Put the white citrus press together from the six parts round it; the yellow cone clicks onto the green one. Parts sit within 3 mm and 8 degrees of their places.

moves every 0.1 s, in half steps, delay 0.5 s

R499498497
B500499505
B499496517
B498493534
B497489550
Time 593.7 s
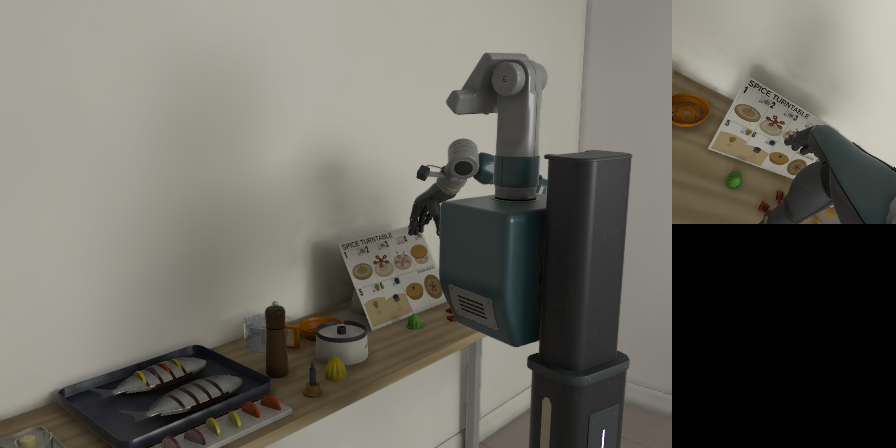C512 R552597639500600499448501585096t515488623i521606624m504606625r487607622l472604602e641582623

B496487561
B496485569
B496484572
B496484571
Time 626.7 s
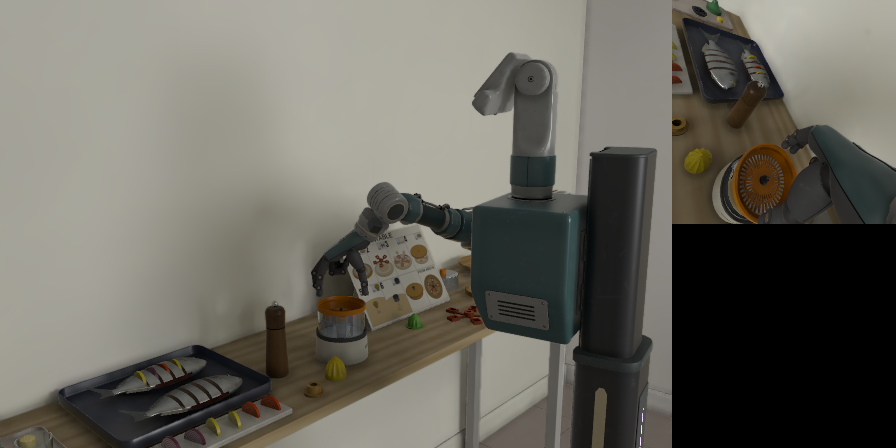C512 R499617599502600501401502515084t515497624i523596626m506597625r490540566l478539560e586595640

R573526570500514500500t500499500i500499500m500499500
R575526569500516500500t500506500i500496500m500497500r500500499l501500499
R575526569500516500500t500499500i500499500m499500500r500500499l501500500
R573530568499516502500t500506499i500496499m500496499l500500499
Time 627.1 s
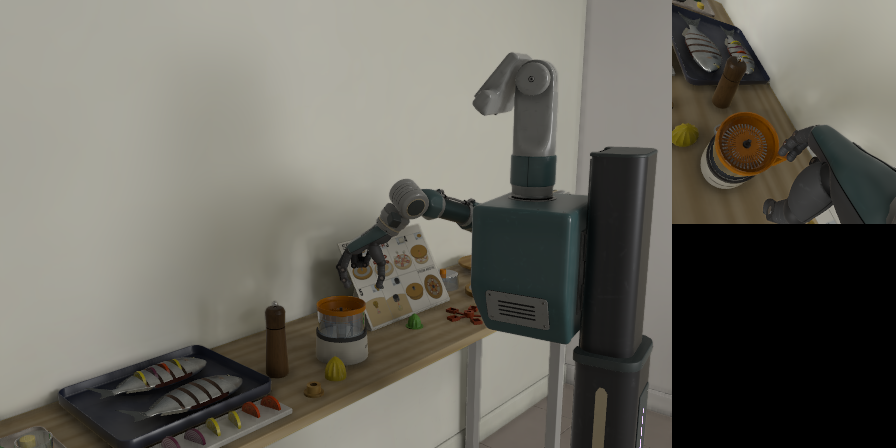C512 R513618612501600501403501524054t515512624i523582626m506582625r490540566l478539560e604592642

R568542565499516502500t499500500i501500500m500499500r500500501l500500501
R562554558500514500500t499500500
R548564545500512500500t500498500i500501500
R534568531500510500500
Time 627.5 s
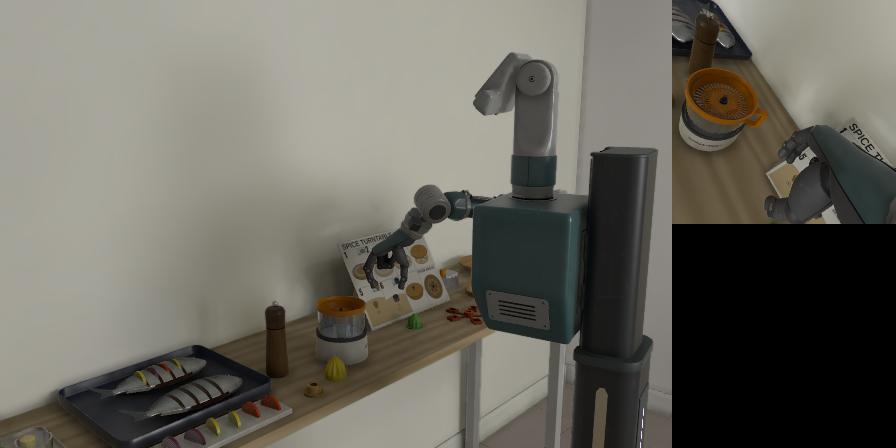C512 R528624627501600500406501534048t515515624i523579626m506579625r490540566l479539559e628586640

R518556515
R508536503
R501516496
hold
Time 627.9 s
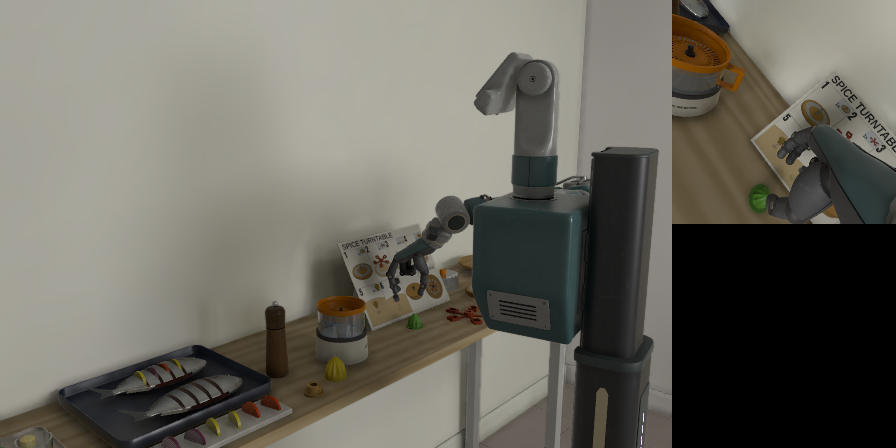C512 R543635642500600499411501545047t515516624i524578626m506578625r490540566l479539560e647573632

R499500497
hold
R499500497t500502500i500499500m500498500
R499508497t500505500i500498500r500500499l500500499
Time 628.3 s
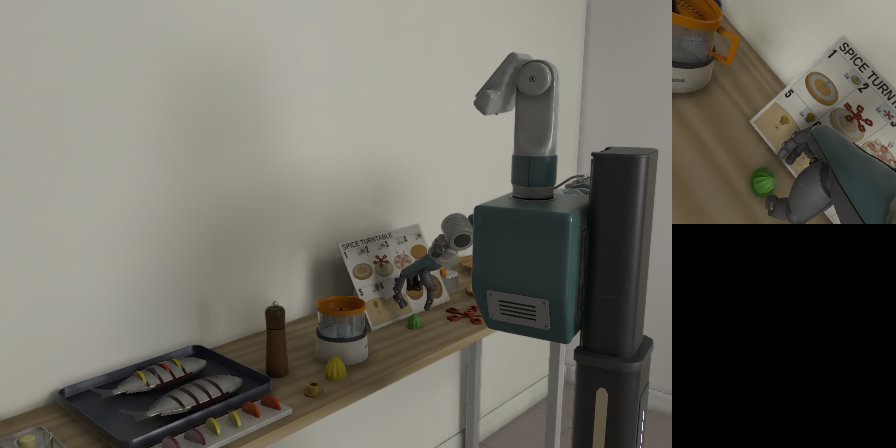C512 R545644644500600499412501547047t515515624i524578625m506578625r490540567l479539560e647573632

R501518498500502500500t500502500
R501530496t500504500i500498500m500498500
R501536496t500499500i500500501m500501500
R499532497i500501500m500501500
R499522497t500501500i500498500m500498500
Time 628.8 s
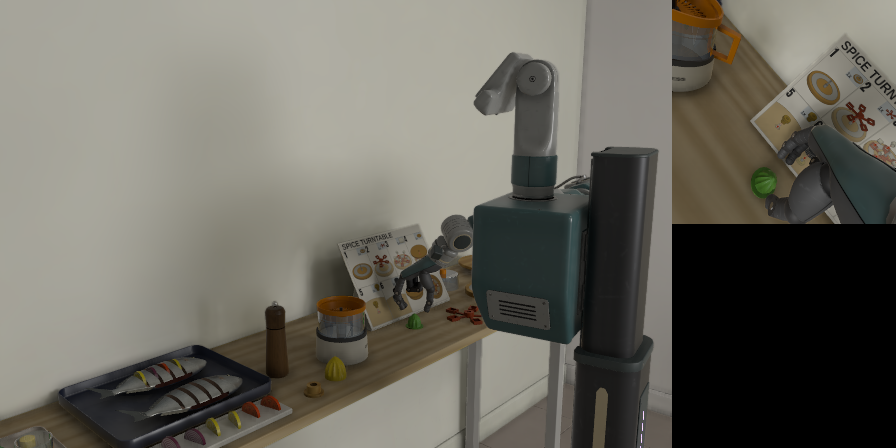C512 R545644644500600499412501547046t515516624i524577625m506577625r490540567l479539560e647574632

R499512497t500504500i500494499m500495500
R501506498i500495500
Rt500504500i500495500m500495500
Rt500503500i500496500m500495500
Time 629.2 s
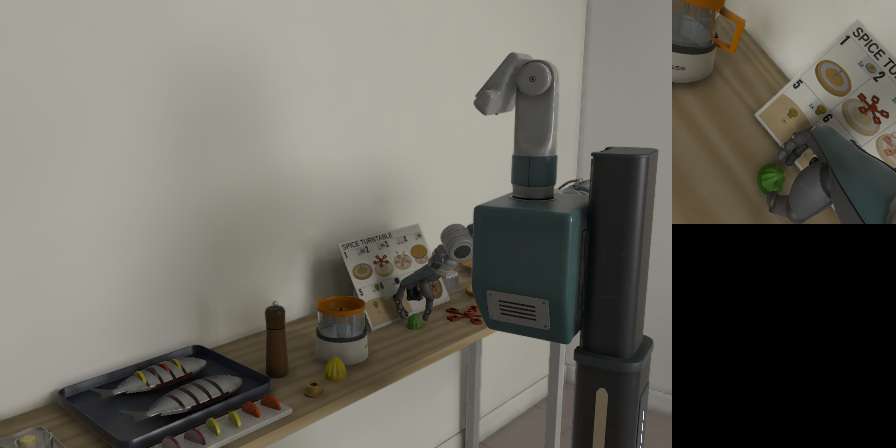C512 R545651644501600499412501548042t515519624i524576626m506576625r490540566l478539559e646576633

Rt500503500i500495500m500495500
Rt500503500i500495500m500495500
Rt500499500i500495500m501500500
Rt500503500i500499500m500499500
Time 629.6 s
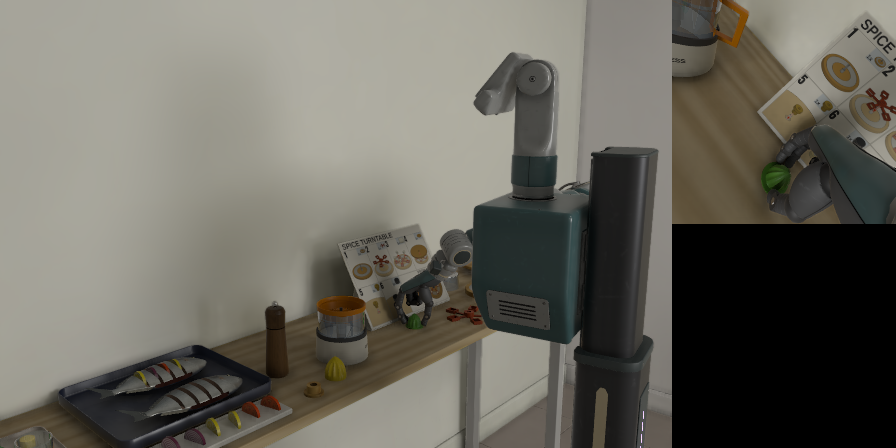C512 R545653644500600499412501548035t515521624i524571625m506572625r490540566l478539559e645577633

Rt501509498i499498499m500497498r500500499l501500499
Rt501512498i499498499m499495498r500500497l501500497
R501496498t501509498m500496499
R501486498t500509498i500496499m500496499r500500497
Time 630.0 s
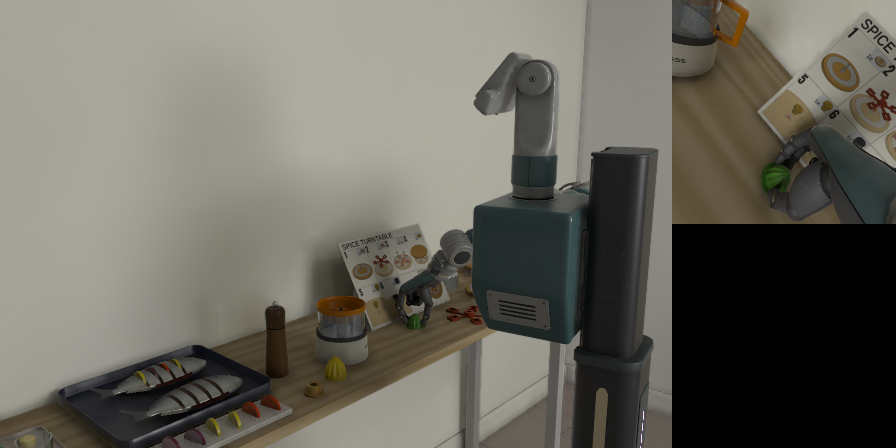C512 R545653644500600499412501548029t515523624i524566626m506567626r490540566l478539559e645577633

R498470495i500495499r500500497l501500498
R486444485500498500500t500510498i500494498m500494498l501501498
R472424471499494502500r500500497l500500498
R455420452500490500500i499494499l500500498
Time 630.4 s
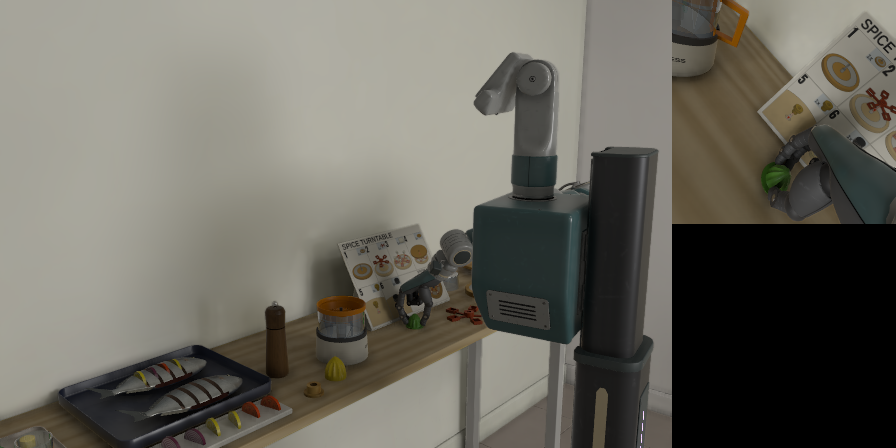C512 R545653644500600499412501548027t515524624i523567625m506567625r490540564l479539557e645577633

R441428439500488500500t501511498r500501497l500500498
R430436433500488500500l500501498e439542527
R427442430500488500500m499494498e422542530
R426444427500488500500t501512497i499494498r499501499l500501499
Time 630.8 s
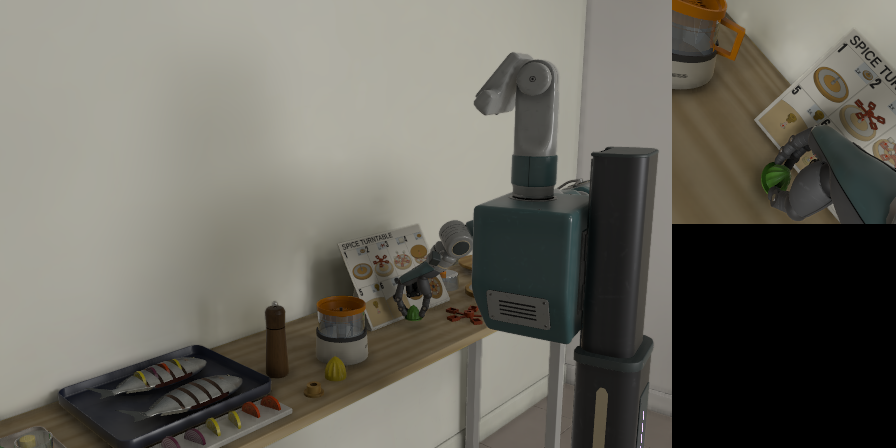C512 R543645642500600499412501547027t515524624i524566625m507567625r490540561l479540555e646576633

R427448425500486500500l500501499
R427448425500486500500t501513497r500501499
R426448427500486500500m500493498r500501499l500501499
R425452425500486500500
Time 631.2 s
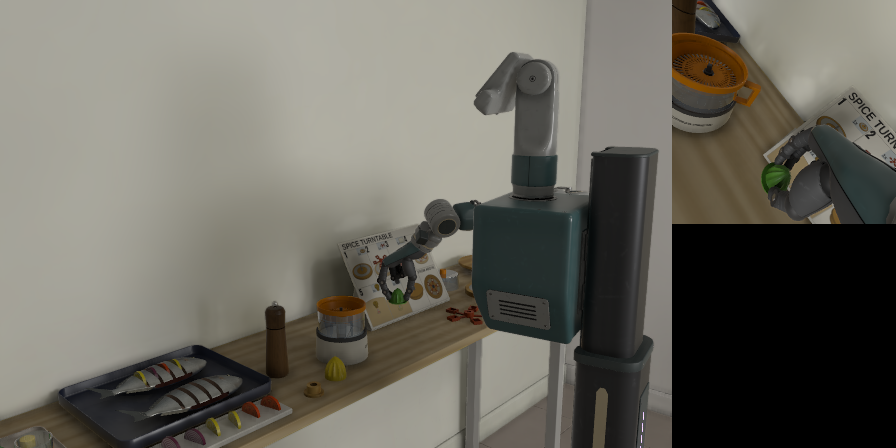C512 R531631630500600499408500539027t515524624i524566626m507567625r490541558l479540552e637582637

R425464425500486500500r500501499
R433498432500486500500t500514497i499493498e406512490
R445528445502488501500
R469540468
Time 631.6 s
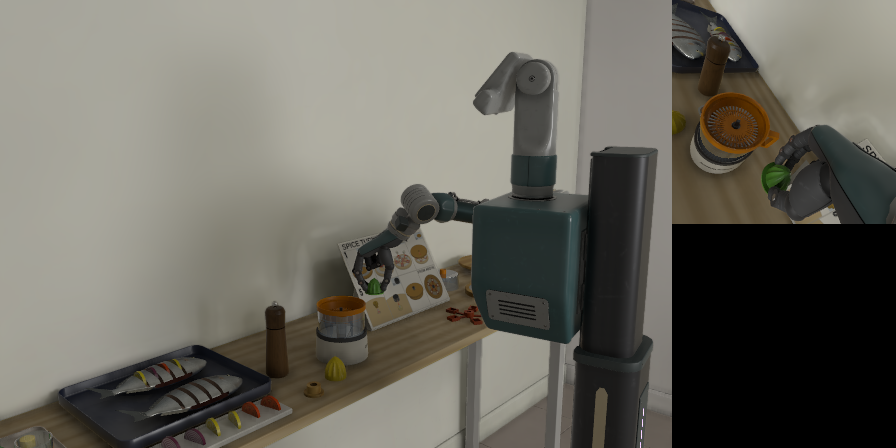C512 R516620615500600499405501530026t515525624i524566625m506567625r490542557l478541551e616591642

R488534485499496502500
R499520496
hold
hold
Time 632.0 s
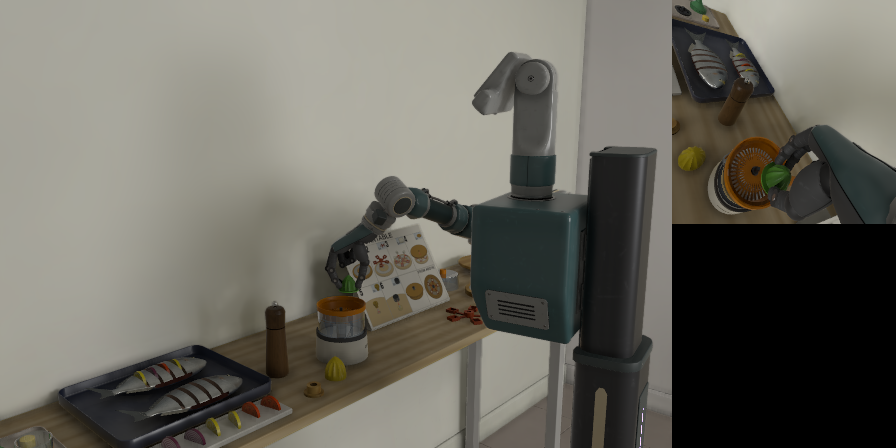C512 R501616601501600499402501520026t515524624i524566625m506566625r490543556l478542551e591594641

hold
R499506497503498499500
R497514497504498499500
R497516497504498499500
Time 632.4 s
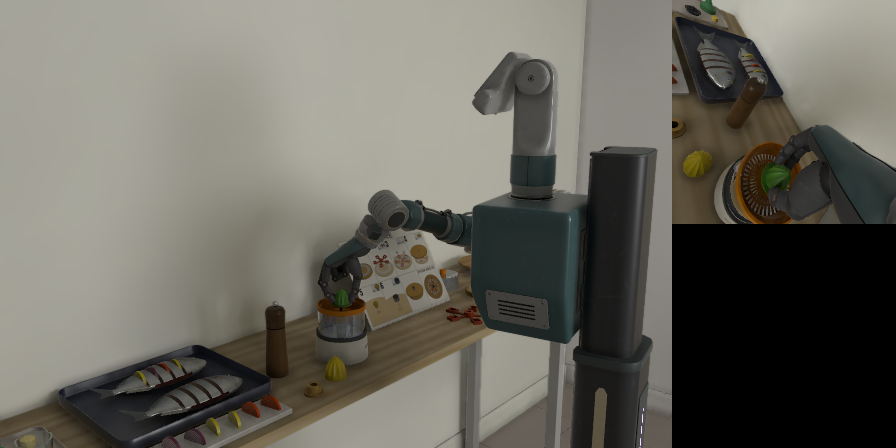C512 R498622598500600499402500518026t515524624i524566625m506566625r490543556l478542551e588598640

R499516496
R499514497
R501516498
R501516498
hold
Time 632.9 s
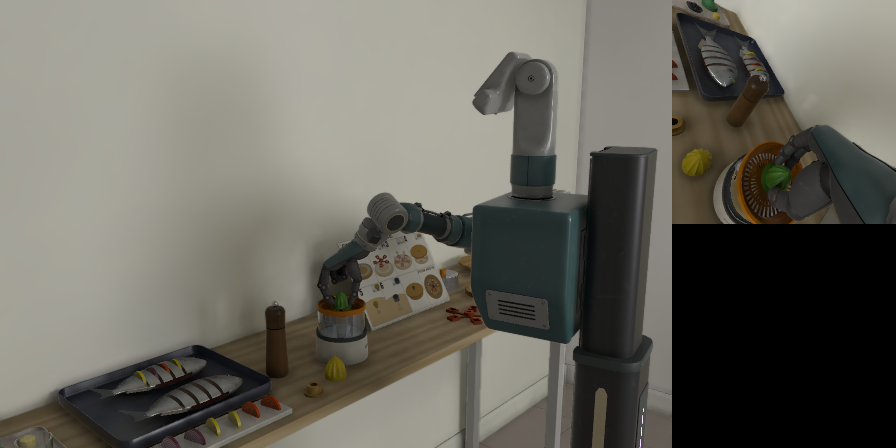C512 R498624598501600501401500517026t515524624i524566625m506566625r490543556l478542551e588598640

R501516498501500498500
hold
hold
R503514499501496498500
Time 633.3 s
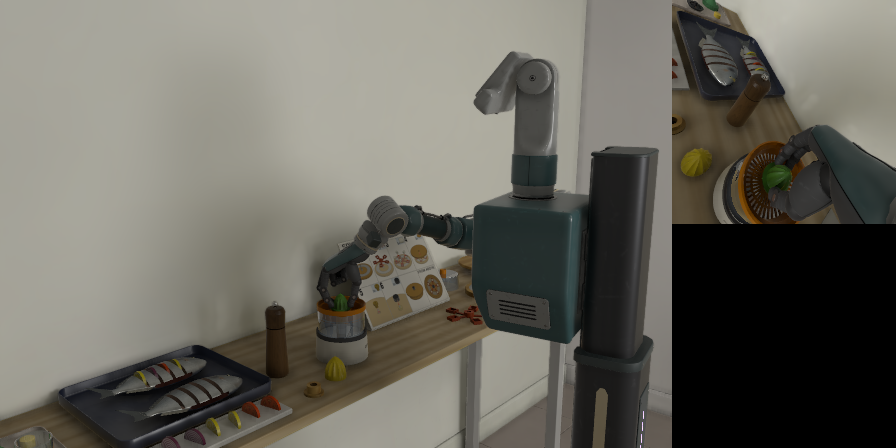C512 R497625598500600502401499516026t515524624i524565625m506566625r490543556l478542551e588599639

R503514499499490497500
R503514499499482497500
R503512499500474500500
R503512497500468500500
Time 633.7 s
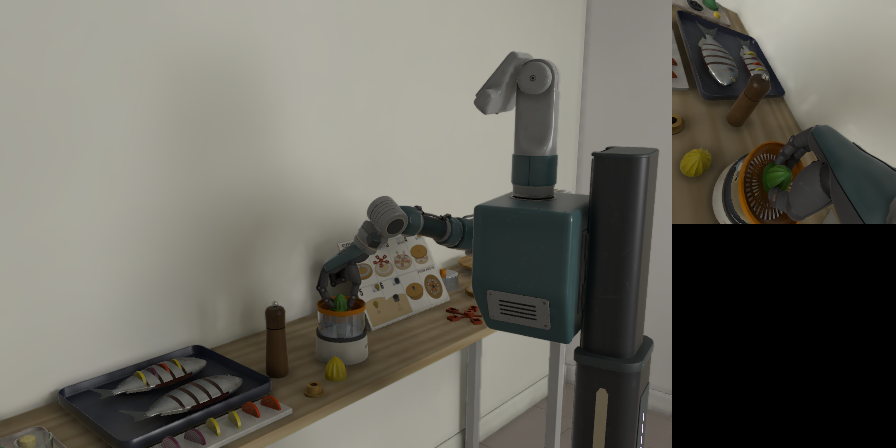C512 R497625598500600502401499516026t515524624i524565625m506566625r490543556l478542551e587599639

R503512497501464498500
R503512499501462498500
R503510499498462499500
R503510499498466499500
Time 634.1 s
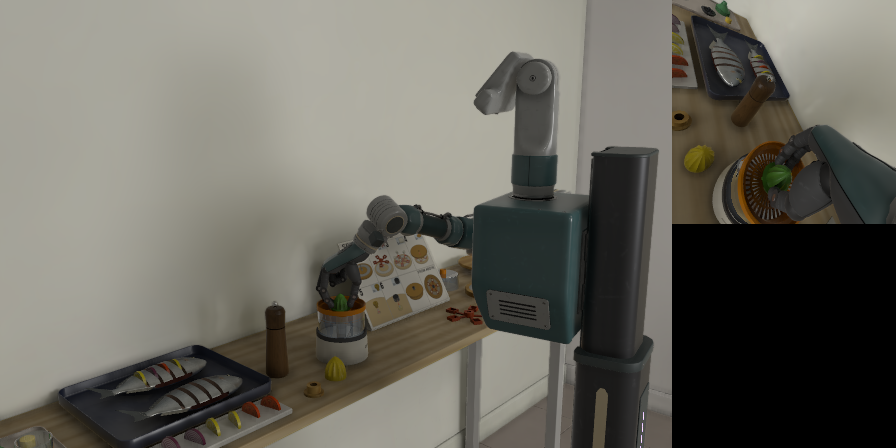C512 R497625598499600502400499505026t515524624i524565625m506565625r490543556l478542551e589598640

R503510499501472498500
R503512497501482498500
R503516497501490498500
hold
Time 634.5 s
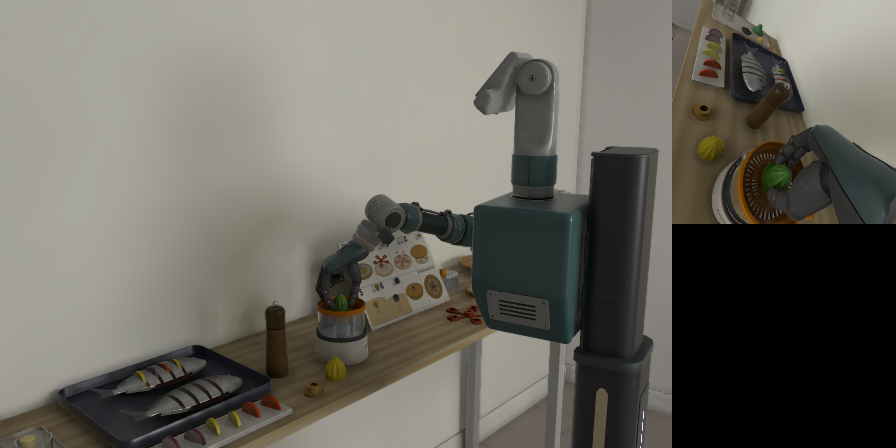C512 R497625598499600502402499482026t515524624i524565625m506565625r490543556l478542551e591598640

hold
R501518498
R501522498
R503526499i499494499m501495499
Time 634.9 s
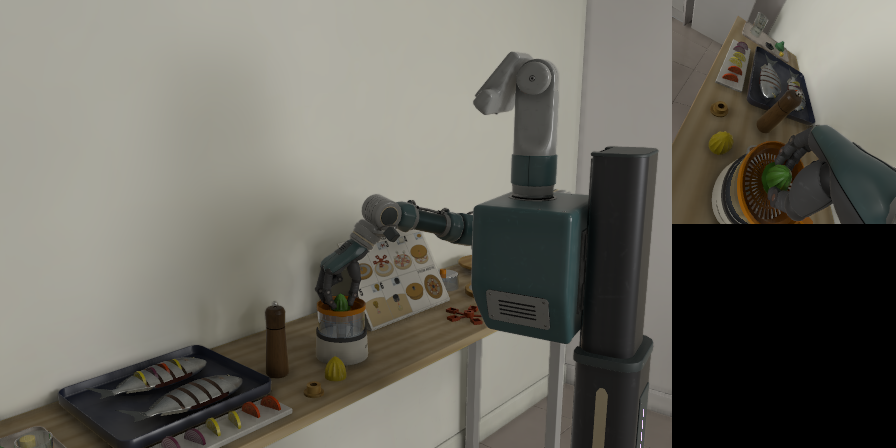C512 R497625598499600502406499466026t515524624i524565625m506565625r490543556l478542551e592597641

R503528499499500497500t501514497m500494499
R503528499
hold
hold
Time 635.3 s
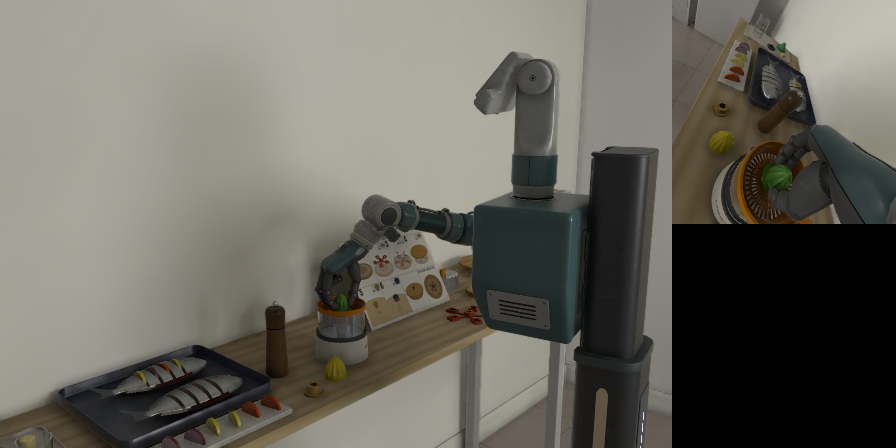C512 R497625598498600502406499465026t515524624i524565625m506565624r490543556l478542551e592597641

R504528499499496496500
R504526499499490496500
R503524499501482498500
R503522499501474498500
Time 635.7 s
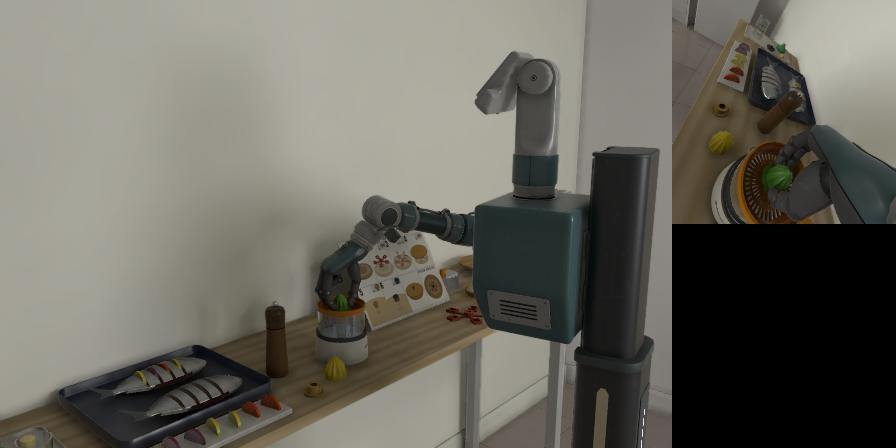C512 R497625598498600502406498465026t515524624i523564625m506565624r490543556l478542551e592597640

R503520499499468497500
R503516499499464496500
R503514499499462497500e492498499
R503512499501462498500
R503510499501466498500
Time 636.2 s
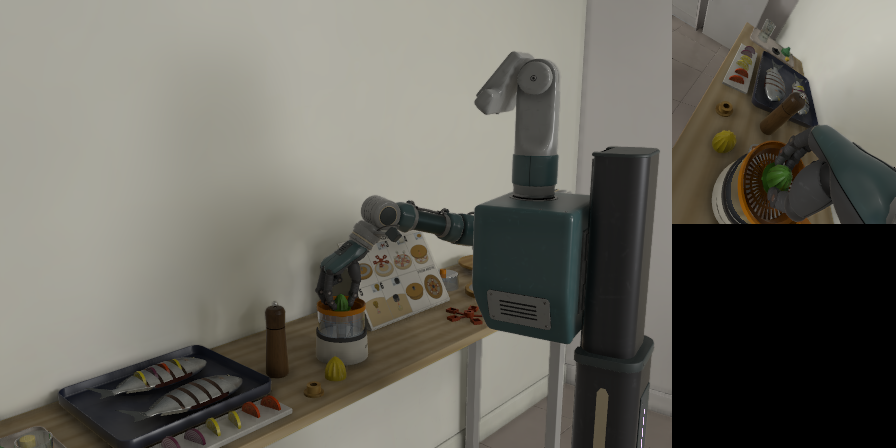C512 R497625598498600502409499459026t516524624i523565625m506565624r490543556l478542551e592597640

R503508497501472498500
R503510499500482500500
R503510499500490500500
hold
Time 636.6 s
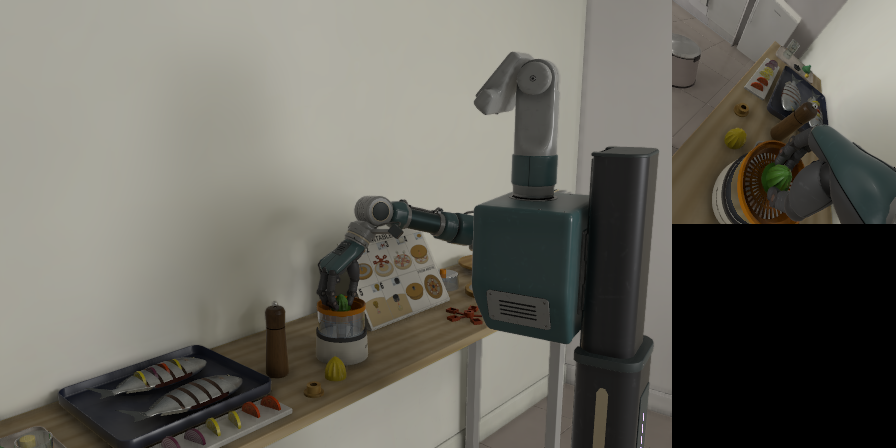C512 R497625598498600501424499436026t516524624i523565625m506565625r490543556l478542551e590596640

hold
R501506496
hold
R501506496501498498500
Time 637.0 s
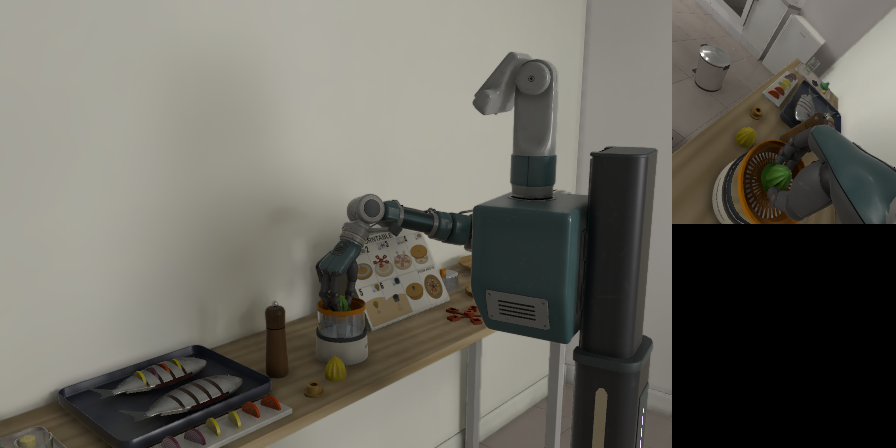C512 R497626598498600501435499424026t516524624i523565625m506565625r490543556l478542551e588597640

R501508498501494498500
R503512499500490500500
R503516499498490499500
R503518499
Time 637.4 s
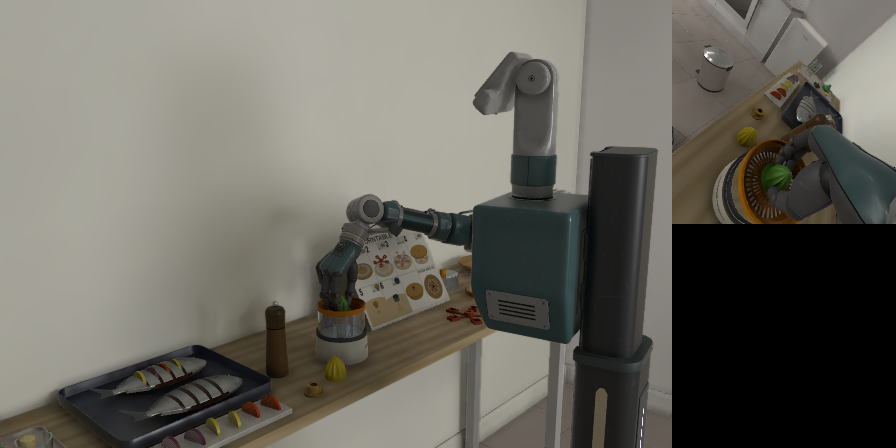C512 R498626598498600501436499423026t516524624i523565625m506565625r490543556l478542551e588597640

R503510497501496498500
R503502497
R501500496
hold
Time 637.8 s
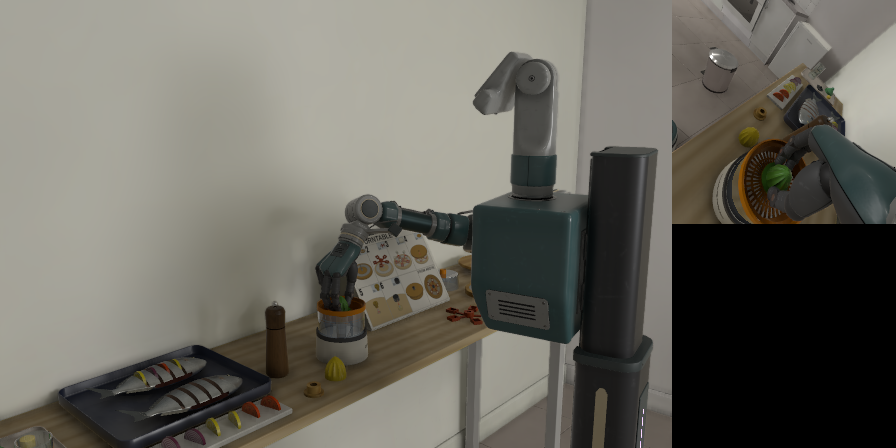C512 R498626598497600501440499420026t516524624i523565625m506565625r490543556l478542551e587597640

hold
R501500498t500511498i499495499m500495498
R501498498t500504499i500498499m500498499
Rt500499500i500501500m500501500
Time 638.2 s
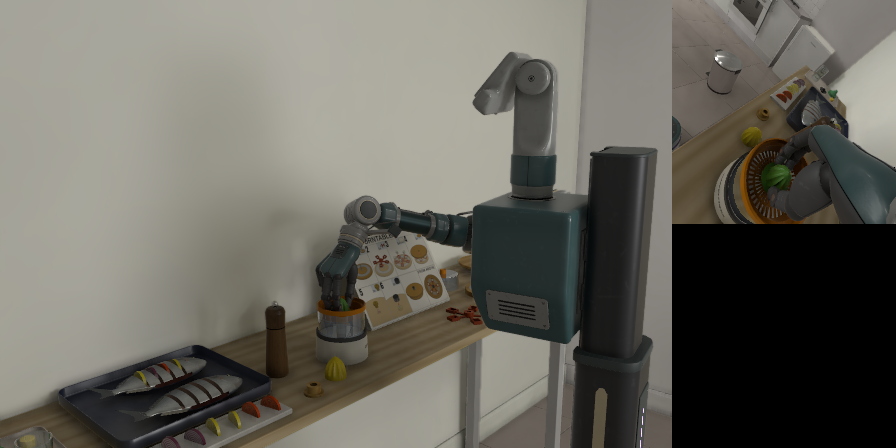C512 R498627598498600501442499419026t516524624i523565625m506565625r490543556l478542551e587597640

Rt500499500i500501500m500501500
Rt500498500i500502500m500502500
Rt500498500i500503500m500503500
Rt500495500i500507500m500507500r500499502l500499501
Rt499497500r500497503
Rt499499500r500498506l501498505
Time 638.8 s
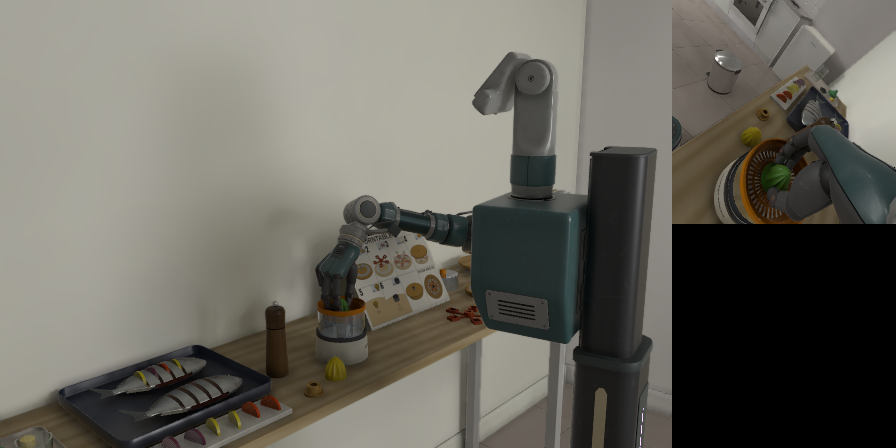C512 R498627598498600501442500419029t516523624i524567625m506566625r490543556l478542551e587597640

Rr500499504l501499503
R501488498r500500503l501499506
R501474496t500499500i500502500m500502500r500500502
R500452483502508501500t500493500i500507500m500508500r500500502l500499504
R497440465501518503500t500491500i500509500m500510500r500500502l500500502
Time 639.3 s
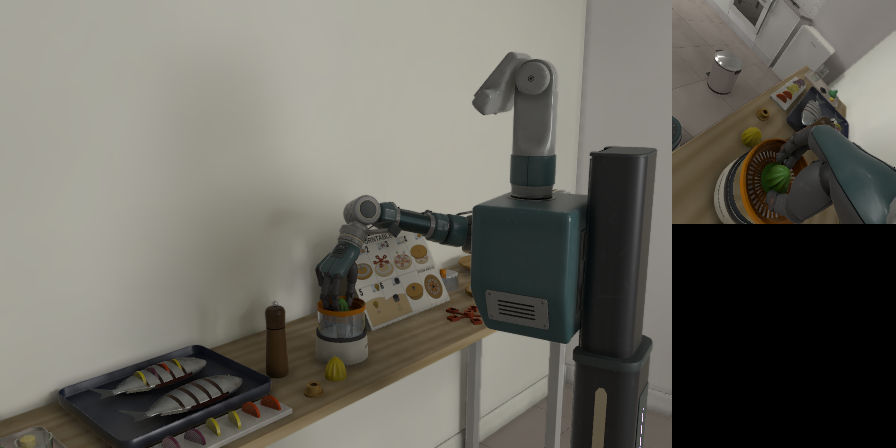C512 R498627598498600501442499419039t516519624i524573625m506573625r490541557l478541551e587597640

R493448447503528503500t500492500r500500502l500500501
R492472433503534503500i500504500r500500502
R490496426505538504500r500500502
R491510425505538504500
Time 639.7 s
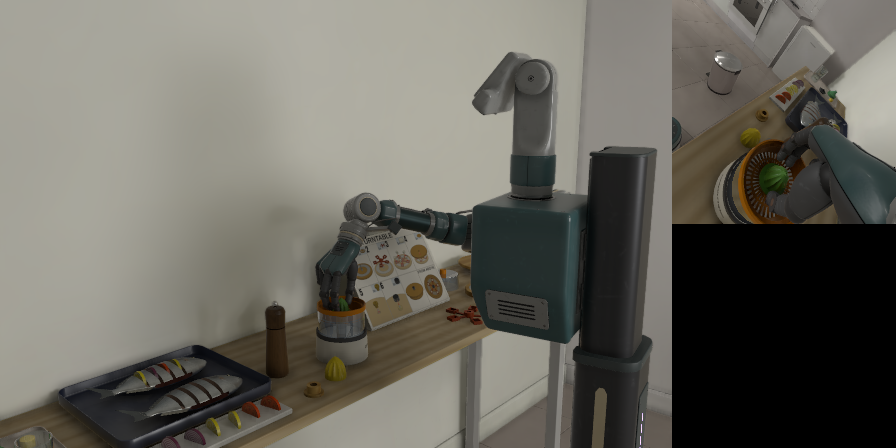C512 R498624598498600500442499419040t515519624i524575625m506574625r490540562l479540557e586596640

R494526434505538504500e470506489
R494540445505540504500
R496550458505540504500
R497556471506540502500
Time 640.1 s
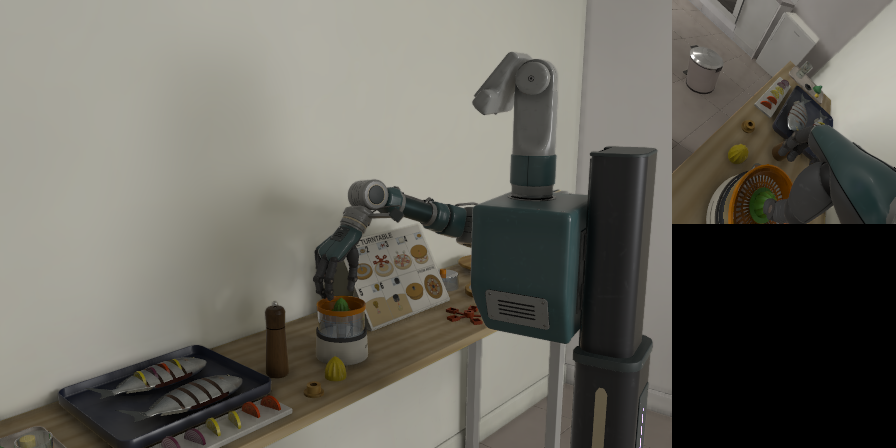C512 R497615589497600503428500430058t515510624i524583625m506584625r490540565l479539559e583593640

R498564480504536501500
R498570487504532501500
R499562491504524501500
R500544494504514501500
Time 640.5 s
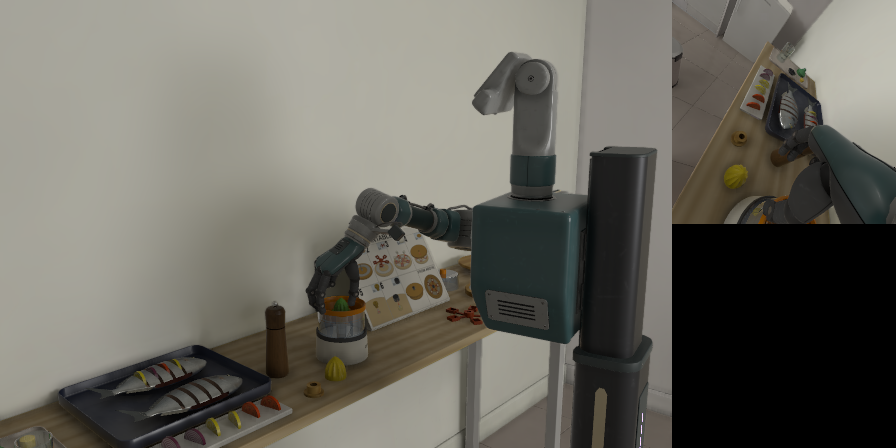C512 R495620576496600508412500453059t515509624i524584625m506584625r490540566l479539559e576594638

R501522498502506501500
R501508498
hold
hold
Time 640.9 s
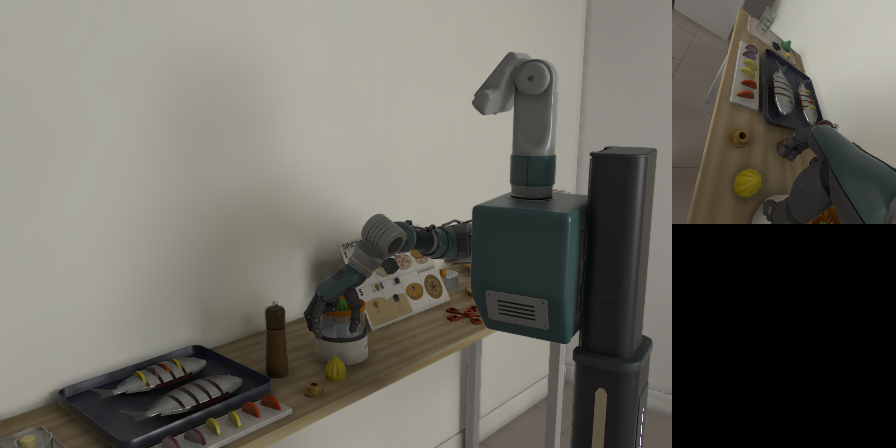C512 R494633572497599512403500477059t515509624i524584625m506584625r490540566l479539559e573602634

R501514498t500502500i500498500m500498500
R501530498501500498500t500505500
R501548498t500502500
R501556498t500506500i500497500m500497500r500500499
